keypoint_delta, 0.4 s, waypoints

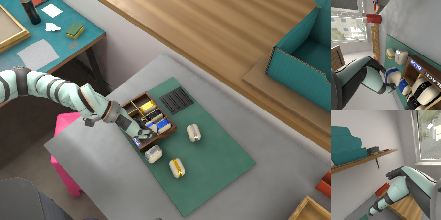R 7 463 90, 38 45 81, 92 -12 -37, 81, tips 13 -10 103, 18 89 104, 3 90 105. L -101 769 454, 54 73 42, -62 0 79, 18, tips 13 -18 104, 13 -60 105, 6 -36 58. Base. Camera 863, -5 83 56, 100 6 0

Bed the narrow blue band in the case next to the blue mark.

R501500500500501500499501500 L489509510515502482494502503t500497499i500503500m500500500 B500500500
